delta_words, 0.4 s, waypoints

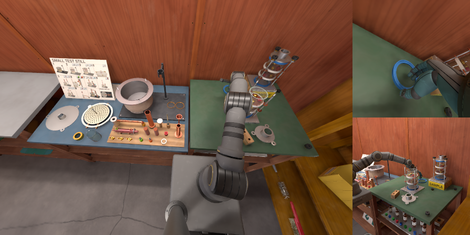R 396 622 643, 0 100 0, 58 0 81, 36, tips 13 14 105, 18 62 105, 3 63 105. Base. Camera 667, 0 84 54, 100 0 0

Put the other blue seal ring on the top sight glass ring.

R left 1 down 32 cw 1 close 16t500509500i500492500m500492500 B500500500
